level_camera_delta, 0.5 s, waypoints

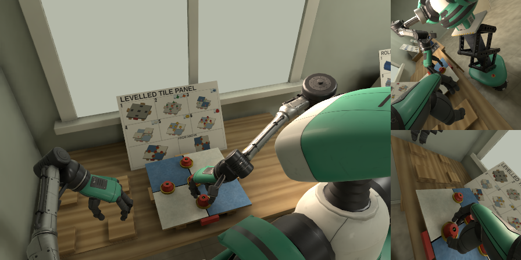R 24 714 589, 1 100 1, -82 1 57, 37, tips 16 21 124, 23 72 126, 7 73 125, -10 41 64, -21 39 58. L -230 641 466, -1 100 1, -99 -1 -14, 42, tips 15 -18 124, 24 -75 126, 6 -75 125, -10 -40 66, -21 -39 60. Base. Camera 798, 0 60 80, 100 0 0

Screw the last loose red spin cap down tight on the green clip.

R500500500499402500499t500500500i500500500m500500500r500500501l500500502 L500500500500500500499t499500500i500500500r500499499l500500500 B500500500
